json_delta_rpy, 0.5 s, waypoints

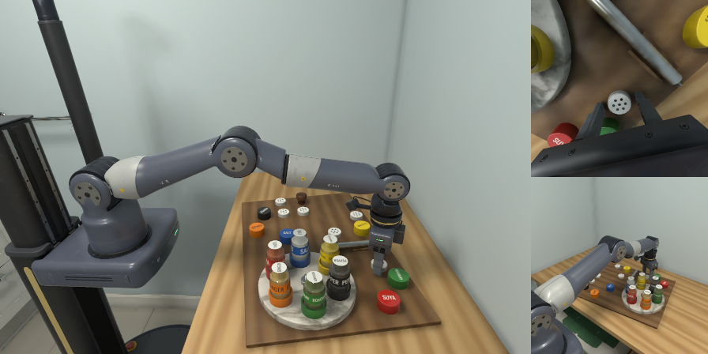R 748 -19 28, 1 0 -100, 38 93 0, 54. Base. Camera 550 -625 556, -11 90 -43, 99 9 -6

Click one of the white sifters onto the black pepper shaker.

{"arm": {"position": {"x": 0.0, "y": 0.0, "z": -2.0}, "rotation": {"roll": 0.0, "pitch": -0.1, "yaw": 0.0}, "grip": 0.22}, "base": {"forward": -0.1, "left": -0.1, "turn_left": 0.0}}
